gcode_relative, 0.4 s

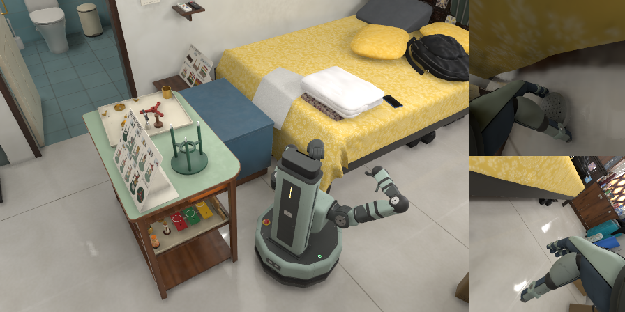R 448 -268 444, 1 0 -100, 99 -16 1, 81, tips 13 -10 103, 18 89 104, 3 90 105, -11 90 102. L 474 433 12, 0 -1 -100, -81 -59 1, 79, tips 13 6 105, 20 -85 106, 6 -85 105, -8 -34 55. Base. Camera -1222 -568 2032, 56 49 -67, 65 -76 -2

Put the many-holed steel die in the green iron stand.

T2 G91 G1 X0.0 Y-0.1 Z-0.6 A0.0 B0.0 C0.0 S67.2
T2 M100 (thumb) 0.2 -5.9 -0.3
T2 M100 (index) 0.0 4.5 -0.5
T2 M100 (middle) 0.0 6.3 -0.1
